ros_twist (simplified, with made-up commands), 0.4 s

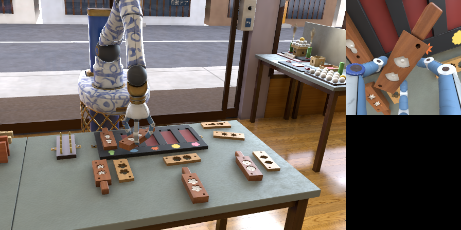R 472 57 78, -3 4 -100, 76 65 0, 62, tips 0 -44 147, 32 19 146, -32 19 146. Base. Camera 1652 -206 664, -88 30 -37, 30 95 5

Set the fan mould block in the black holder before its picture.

twist: {linear: {x: -0.111, y: 0.001, z: -0.003}, angular: {x: 0.08, y: -0.03, z: 1.30}}
gripper: {position: 0.047}
thumb: {thumb_x: 0.000, thumb_y: 0.000, thumb_z: 0.000}
index: {index_x: 0.000, index_y: 0.000, index_z: 0.000}
middle: {middle_x: 0.000, middle_y: 0.000, middle_z: 0.000}
cmd_vel: {linear: {x: 0.000, y: 0.000}, angular: {z: 0.000}}
